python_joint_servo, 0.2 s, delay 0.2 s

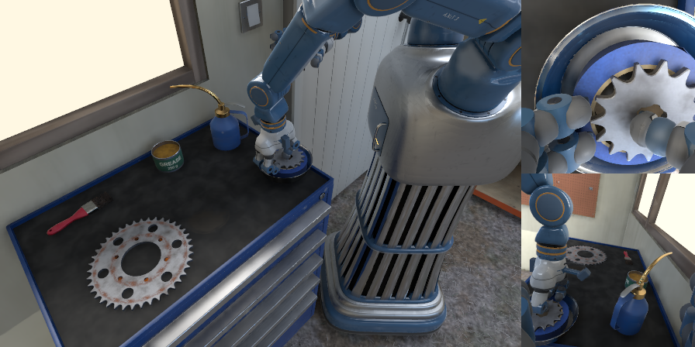R joints 4 45 -13 145 -57 -84 65, 413 -51 247, 69 72 -7, 72 -68 12, 115, tips 0 -72 116, 15 70 117, -15 70 117. L joints 14 54 11 102 134 -37 -104, 462 166 54, -8 -7 -99, -74 -66 10, 25, tips 0 27 108, 16 -20 110, -15 -20 110. Torso joints 401. Camera 453 798 618, 7 -72 -70, -100 -4 -5
right.servo_j([0.074, 0.783, -0.220, 2.538, -0.991, -1.473, 1.140])
right.gripper.move(0.115)
right.move_thumb(0.000, -0.072, 0.116)
right.move_index(0.015, 0.070, 0.117)
right.move_middle(-0.015, 0.070, 0.117)
left.servo_j([0.238, 0.947, 0.192, 1.775, 2.337, -0.639, -1.816])
left.gripper.move(0.025)
left.move_thumb(0.000, 0.027, 0.108)
left.move_index(0.016, -0.020, 0.110)
left.move_middle(-0.015, -0.020, 0.110)
torso.move(0.401)

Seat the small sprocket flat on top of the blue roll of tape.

left.gripper.move(0.031)
left.move_thumb(0.000, 0.029, 0.108)
left.move_index(0.016, -0.026, 0.110)
left.move_middle(-0.015, -0.026, 0.110)
